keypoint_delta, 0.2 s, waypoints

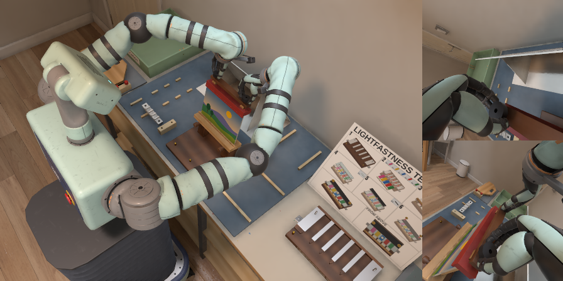R 126 870 804, -17 98 -14, -59 1 80, 25, tips 13 21 105, 18 58 105, 3 58 105. L 33 869 921, -17 98 -13, 20 -10 -97, 26, tips 13 -20 104, 17 -59 105, 3 -58 105. Base. Camera 1192, 1 81 58, 100 -1 0

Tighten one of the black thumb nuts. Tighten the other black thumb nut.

R501500500487500514509500486t502520493i499488496m500494498 L501501500497499505500499495t500493498i500505499m500502500 B500500500
